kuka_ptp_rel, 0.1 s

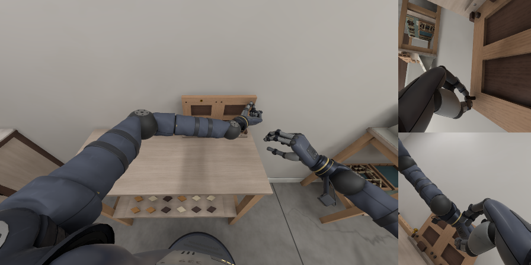R joints 10 69 -30 116 4 26 58, 477 -173 231, 47 73 -50, 27 42 87, 32, tips 15 24 124, 24 70 125, 6 70 126, -10 40 66, -22 39 60. L joints 76 8 -99 79 -14 -39 -42, 698 -121 238, 92 -16 35, -15 69 71, 1, tips 15 -36 124, 16 -58 126, 7 -45 63, -10 -43 56, -22 -42 50. Torso joints 766. Base. Head 12 47. Camera 128 16 617, 67 14 -73, 21 -98 0

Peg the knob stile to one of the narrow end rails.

R: GRIP(31.7)
L: PTP_REL {A1 0.01, A2 -0.12, A3 0.05, A4 -0.51, A5 -0.03, A6 0.40, A7 0.05}
L: GRIP(0.0)
